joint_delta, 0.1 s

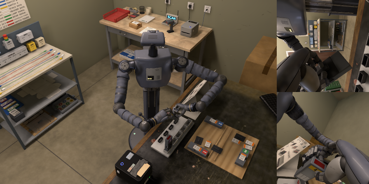R joints 50 14 -47 74 129 -83 -66, 441 64 1111, -50 60 -62, -21 61 76, 46, tips 15 16 124, 23 77 125, 6 77 125, -10 40 66, -22 39 59. L joints 59 64 -74 111 138 -65 -141, 392 126 1048, 25 -72 -65, 89 44 -14, 3, tips 19 -33 107, 18 -57 109, 6 -45 63, -10 -43 56, -22 -42 51. Torso joints 790. Base. Camera 1597 -163 2362, -75 2 -66, 6 100 -4

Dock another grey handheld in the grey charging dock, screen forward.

R488479494478502491484499t500501500m500500500r500500500l500500500 L500501500502500501501497t501484491i504516490m500500501r500500500l500500500 B500500500
